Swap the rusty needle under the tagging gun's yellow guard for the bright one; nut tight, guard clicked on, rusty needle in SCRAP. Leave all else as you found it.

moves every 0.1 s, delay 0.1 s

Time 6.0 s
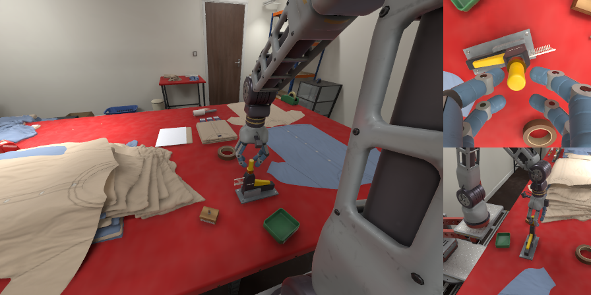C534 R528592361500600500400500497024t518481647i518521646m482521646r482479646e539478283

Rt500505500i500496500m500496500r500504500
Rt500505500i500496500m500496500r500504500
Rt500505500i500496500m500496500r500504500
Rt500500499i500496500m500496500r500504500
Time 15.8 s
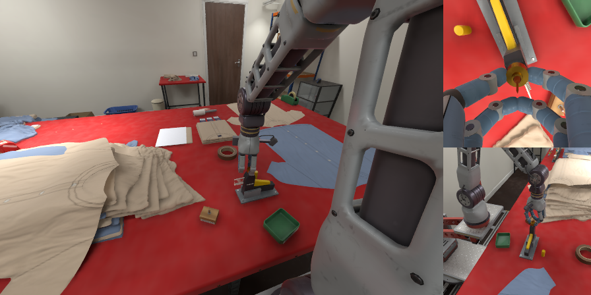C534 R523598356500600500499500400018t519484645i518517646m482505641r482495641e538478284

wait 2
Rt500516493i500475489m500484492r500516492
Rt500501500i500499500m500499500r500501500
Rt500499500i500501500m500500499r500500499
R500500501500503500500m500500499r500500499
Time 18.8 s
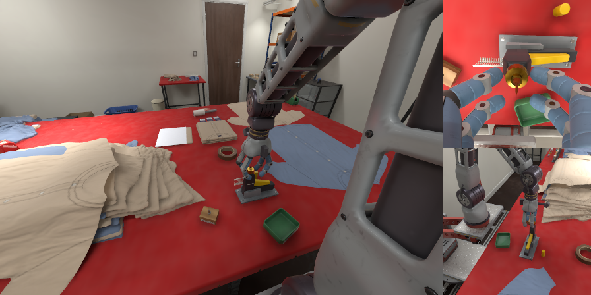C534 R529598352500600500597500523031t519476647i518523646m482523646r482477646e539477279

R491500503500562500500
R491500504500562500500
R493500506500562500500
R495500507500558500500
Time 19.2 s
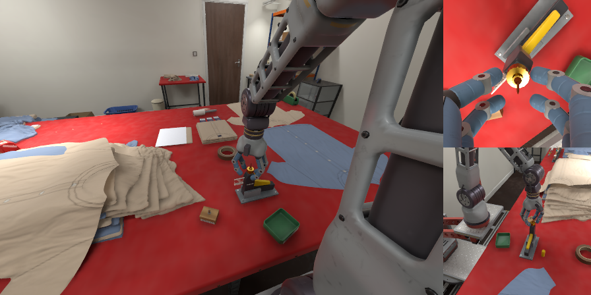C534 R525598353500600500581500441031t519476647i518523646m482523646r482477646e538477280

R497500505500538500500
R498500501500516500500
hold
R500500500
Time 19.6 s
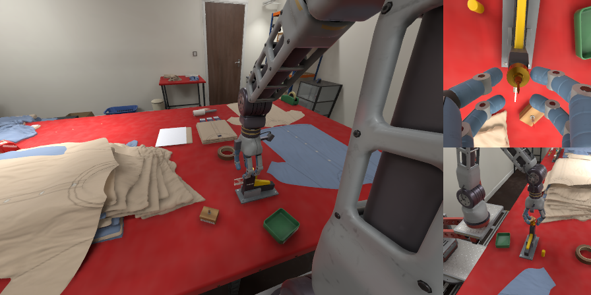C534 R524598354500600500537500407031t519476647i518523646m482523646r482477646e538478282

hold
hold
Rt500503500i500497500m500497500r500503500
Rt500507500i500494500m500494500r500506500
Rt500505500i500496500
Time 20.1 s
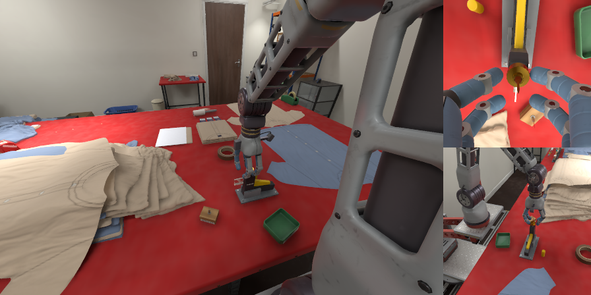C534 R524598354500600500537500407028t519478647i518522646m482522646r482478646e538478282

Rt500505500i500501500m500496500r500504500
Rt499500500i500501500m500496500r500504500
Rt500501499i500497499m500499500r500501500
Rt500510496i500484495m500487495r500513495
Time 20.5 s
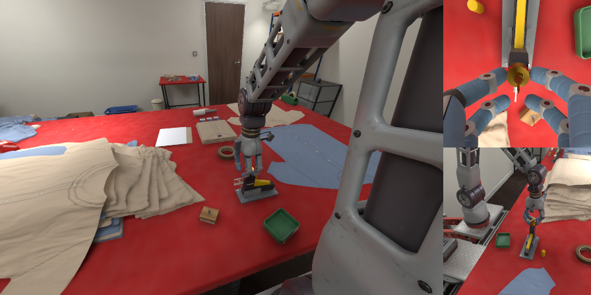C534 R524598354500600500537500407024t518482647i518522647m482516646r482484646e538478282

Rt500519492i500471488m500476488r500524488
Rt500524488i500465482m500470483r500530483
Rm500479487r500521487
R500499499500492500500t500525488i500465482m500479488r500521488
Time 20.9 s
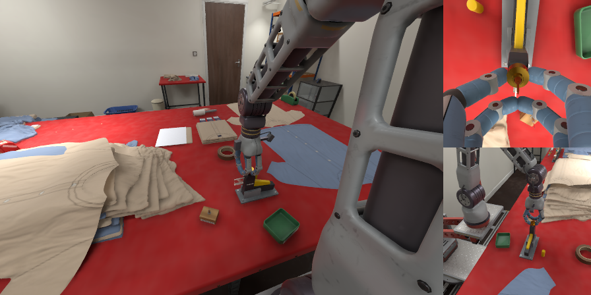C534 R524598354500600500537500407018t518484646i518518646m482505642r482495642e538478282

R502499497500478500500
R504499495500462500500
R506498494500449500500
R507498494500442500500
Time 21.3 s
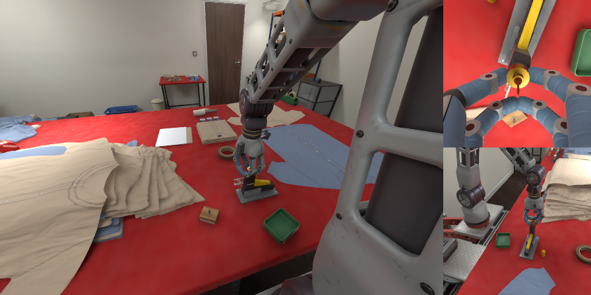C534 R525598353499600500575500434018t518484646i518518646m482505642r482495642e538477281

R509499496500439500500
R510499498500438500500
R510499500500438500500
R510499502500438500500
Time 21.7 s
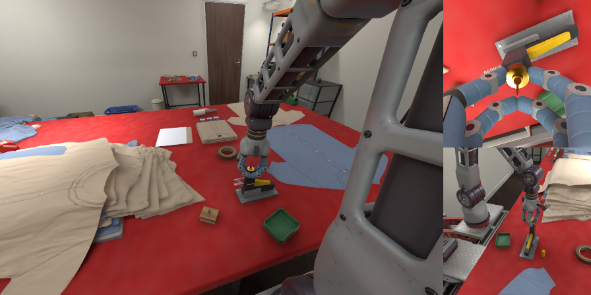C534 R528598352499600500600501503018t518484646i518518646m482505642r482495642e539477279

R509499504500438500500
R508499506501438500500
R507499508501438500500
R505499509500438500500
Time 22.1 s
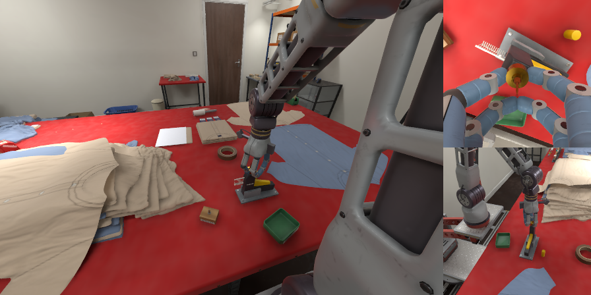C534 R531598353499600500562501578018t518484646i518518646m482505642r482495642e540477280

R503499510500438500500
R501499511500438500500
R499499511501438500500
R497499510501438500500
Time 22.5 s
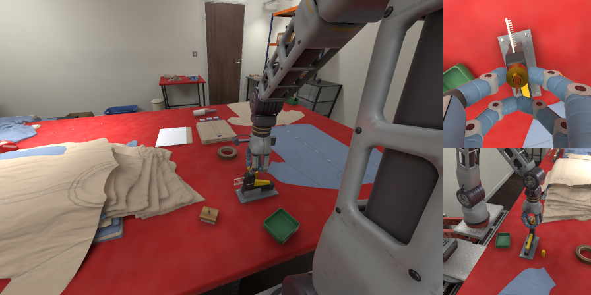C534 R532598357500600499480501598018t518484646i518517646m482505642r482495642e540478283

R495499509500438501500
R493499508500438500500
R492499506500438500500
R491499504500438501500
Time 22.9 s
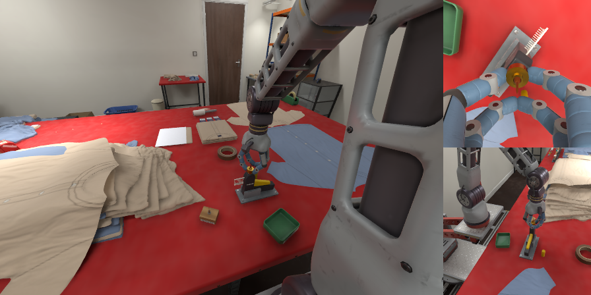C534 R530598360500600500408500538018t519484646i518518646m482505642r482495642e539479286

R490499502500438501500
R490499500500438500500
R490499498500438500500
R491499496500438500500
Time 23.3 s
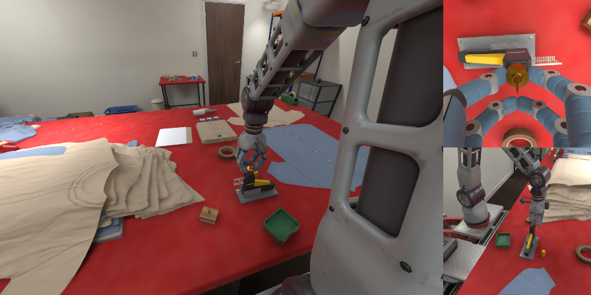C534 R526598360500600500411500454018t519484646i518518646m482505642r482495642e538479286

R493499494500438501500
R494499492500438500500
R496499492500438500500
R497499493500451500500
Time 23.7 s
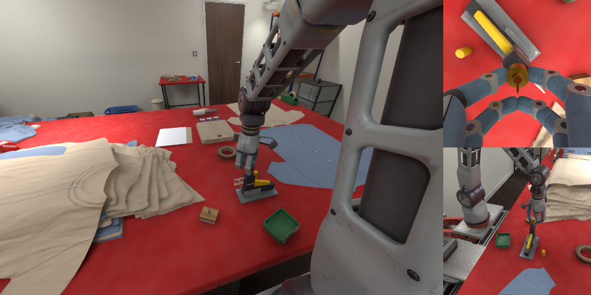C534 R524598357500600500467500406018t519484646i518518646m482505642r482495642e538478285

R499499496499474500500
hold
hold
hold
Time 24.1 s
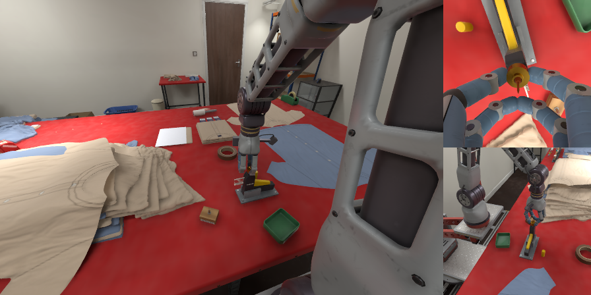C534 R523598356500600500500500400018t519484646i518518646m482505642r482495642e538478283

Rt500513495i501481493m500489495r500511495
R500499500500501500500t500501500i500499500m500499500r500501500
Rt500499500i500501500m500501500r500499500
R500499500500503500500
R500500502500514500500t500500499i500500499m500500499r500500499
R500500504500529500500t500500499m500500499r500500499
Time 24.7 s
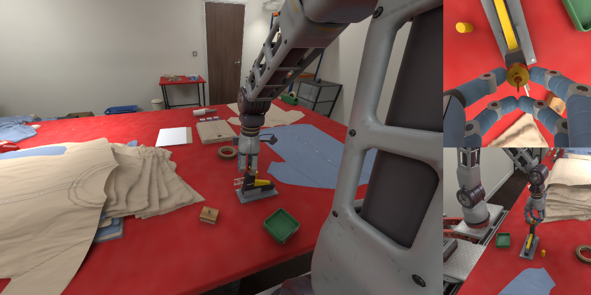C534 R523598356500600500498500400023t519482647i518521647m482507643r482493643e538478283

R502500506500544500500t500496499i500504499m500505500r500495500
R504500507500555500500t500494500i500506500m500511503r500489503
R506500508500561500500t500494500i500504500m500513503r500487503
R507500507500562499500t500498500i500501500m500510503r500490503
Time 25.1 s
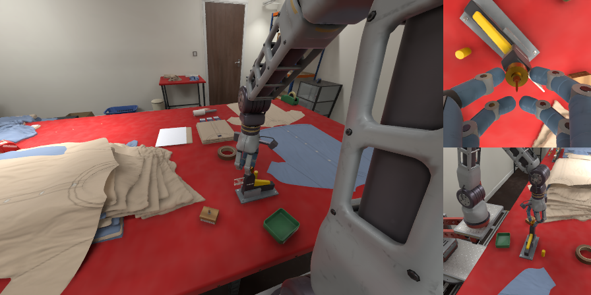C534 R524598359499600500437499422032t519477646i518525646m482514644r482486644e538478286

R508500505500562499500t500501500i500498500m500506502r500494502
R509501502500562500500m500504501r500496501
R510500500500562500500m500502501r500498501
R510500499500562500500
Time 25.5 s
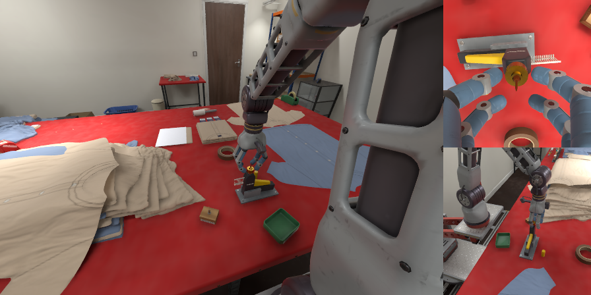C534 R528598360500600500400500498031t519477646i518524646m482522646r482478646e539479286

R508500497500562500500
R507500495500562500500
R507500493500562499500
R506500492500561499500
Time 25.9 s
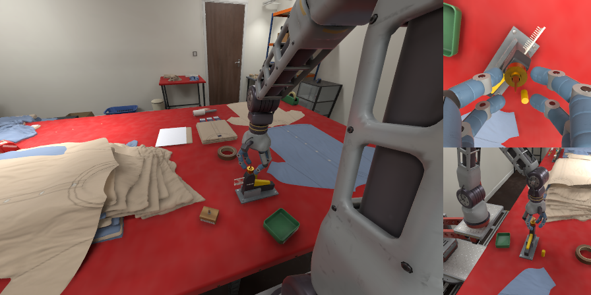C534 R531598359499600500434500575030t519477646i518523646m482523647r482477647e540478285

R503500491500561500500
R501500491500562500500
R499500491500562500500
R497500491500562500500
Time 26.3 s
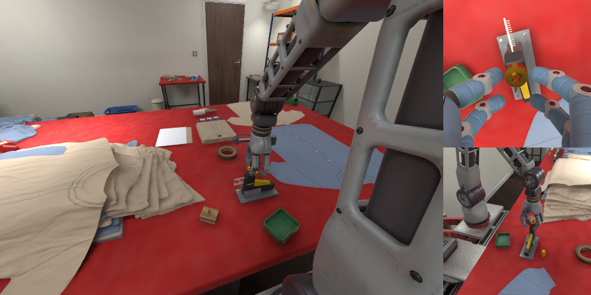C534 R532598356500600500514500599030t519477646i518523646m482523647r482477647e540477282

R495500491500562500500
R493500493500562500500
R492499495500562499500
R491500497500562500500
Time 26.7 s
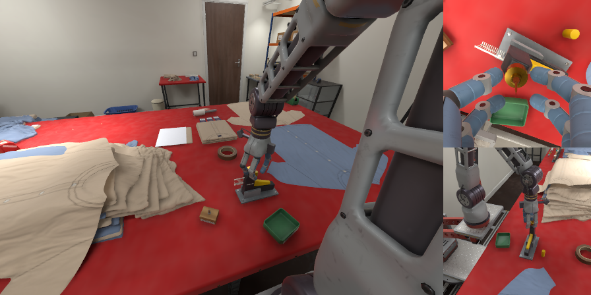C534 R530598352499600500585500553030t519477646i518523646m482523647r482477647e540477279

R491500498500562500500
R491500500500562500500
R491500503500562500500
R491500505500562500500
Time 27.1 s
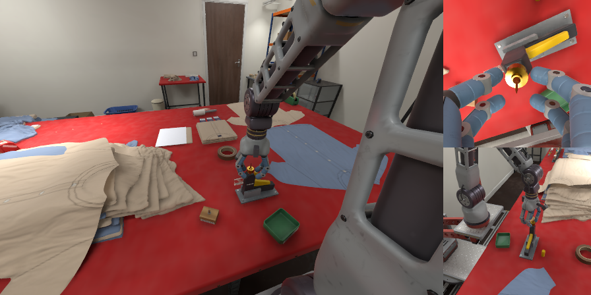C534 R526598352500600500595500470030t519477646i518523646m482523647r482477647e539477279

R493500506500562500500
R495500507500558500500
R497500505500538500500
R498500502500516500500
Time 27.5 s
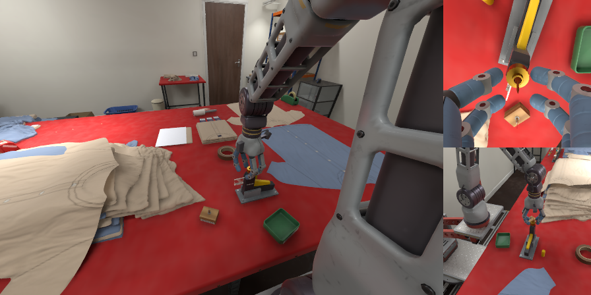C534 R524598354500600500543500410030t519477646i518523646m482523647r482477647e538477282

hold
hold
Ri500499500m500498500r500502500
Rt500504500i500496500m500495500r500505500
Rt500507500i500492500m500495500r500505500
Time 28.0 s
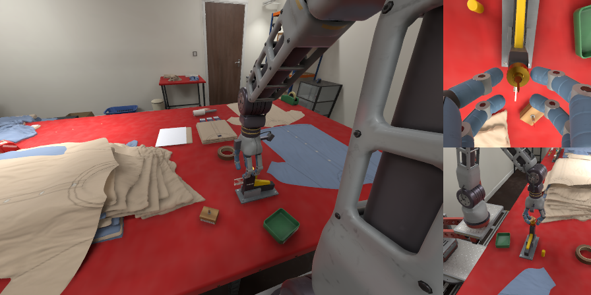C534 R523598354500600500537500407030t519477646i518523646m482523647r482477647e538477282

Rt500509500i500496500m500495500r500505500
Rt500504501i500501500m500495500r500505500
Rt500503499i500493498m500495498r500505498
Rt500512494i500478491m500482492r500518492
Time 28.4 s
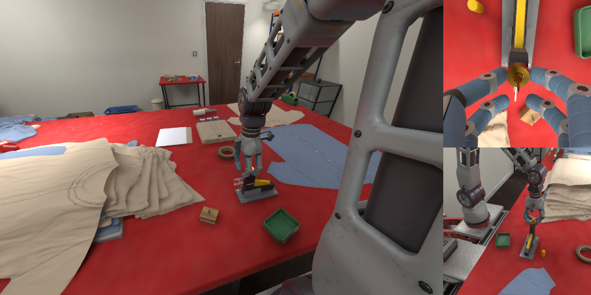C534 R523598355500600500537500407022t519483647i518521647m482517647r482483647e538478282

Rt500520489i500467484m500472485r500528485
R500500499500498500500t500523488i500464481m500474485r500526485
R501500498500486500500t500524488i500464481m500478487r500522487
R503499496500470500500
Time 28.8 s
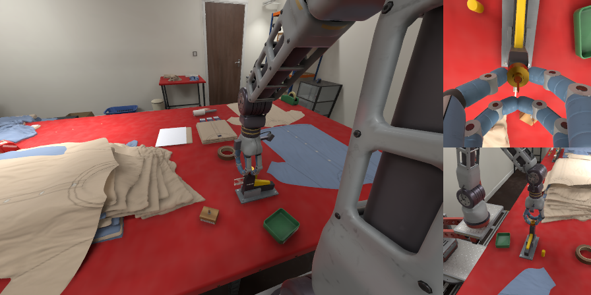C534 R524598354500600500540500408018t519484646i518518646m482505642r482495642e538477282

R505499494500455500500m500479488r500521488
R507499494500445500500
R509499495500439500500
R510500497500438500500
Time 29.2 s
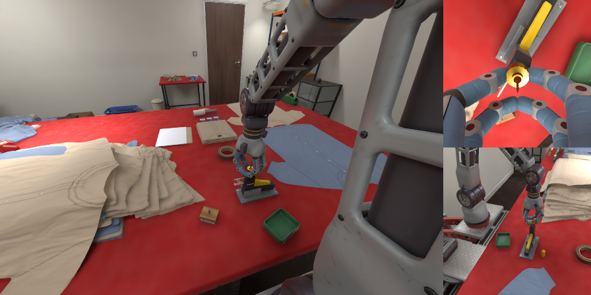C534 R525598352500600500587500451018t519484646i518518646m482505642r482495642e539477279

R510500499500438500500
R510499501500438500500
R510499504500438500500
R509500506500438500500
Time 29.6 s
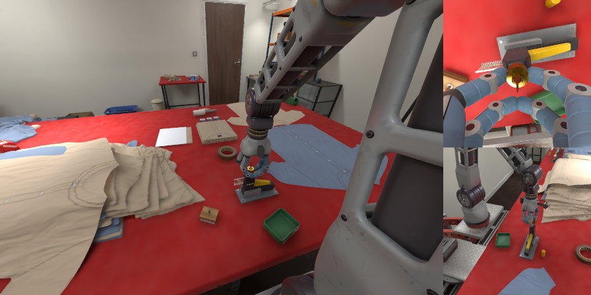C534 R529598352500600500593500536018t519484646i518518646m482505642r482495642e540477279

R507500507500438500500
R506499509500438500500
R504499510500438500500
R502500510500438500500
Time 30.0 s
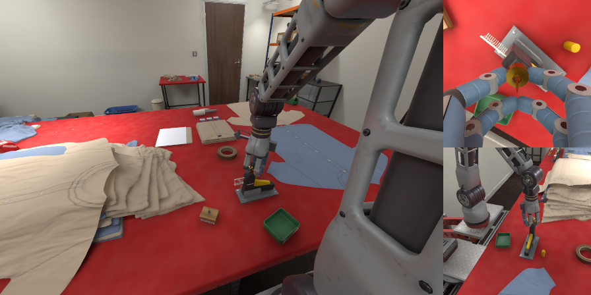C534 R532598354500600499543501590018t519483646i518518646m482505642r482495642e540477281

R500500510500438501500i500466482
R498500510500438501500
R496500509500439500500
R494499508501438500500
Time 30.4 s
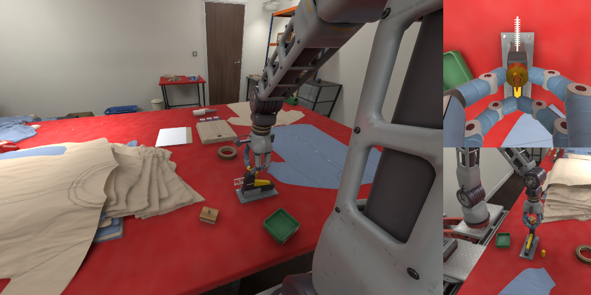C534 R532598358499600499459500591018t519483646i518518646m482505642r482495642e540478284

R492499506500438500500
R491500505500438500500
R491500503500438500500
R490500500500438501500
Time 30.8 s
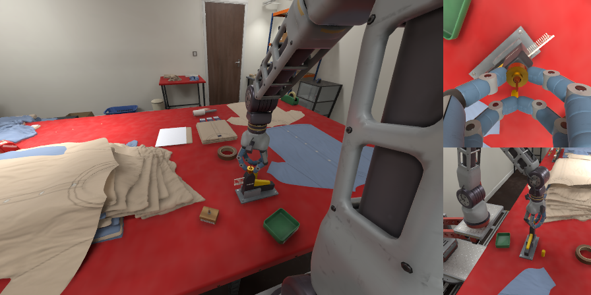C534 R529597360500600500402500517018t519484646i518518646m482505642r482495642e539479286

R490500498500438500500
R491500496500438500500
R492499494500438500500
R494499493499439500500
